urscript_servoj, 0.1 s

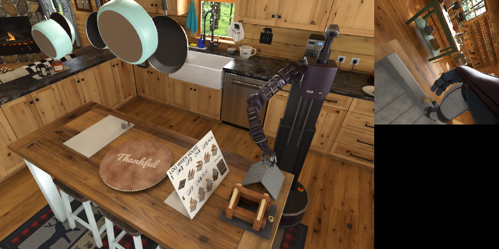R joints 46 41 -49 65 92 -53 -84, 565 -221 1063, 36 -3 -93, 21 98 5, 28, tips 12 18 105, 20 60 106, 6 60 105, -9 33 56, -18 33 50. Torso joints 913. Base. Camera 1645 -332 2043, -77 -27 -58, -32 95 -1
servoj([0.7950, 0.7164, -0.8623, 1.1300, 1.6121, -0.9197, -1.4714])
rq_move(165)
set_thumb([0.012, 0.018, 0.105])
set_index([0.020, 0.060, 0.106])
set_middle([0.006, 0.060, 0.105])
set_ring([-0.009, 0.033, 0.056])
set_little([-0.018, 0.033, 0.050])
set_torso([0.913])
set_base([0.000, 0.000, 0.0000])

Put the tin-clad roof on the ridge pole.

servoj([0.7841, 0.7061, -0.8594, 1.1092, 1.6170, -0.9115, -1.4950])
set_little([-0.018, 0.033, 0.049])
set_base([0.000, 0.000, 0.0001])
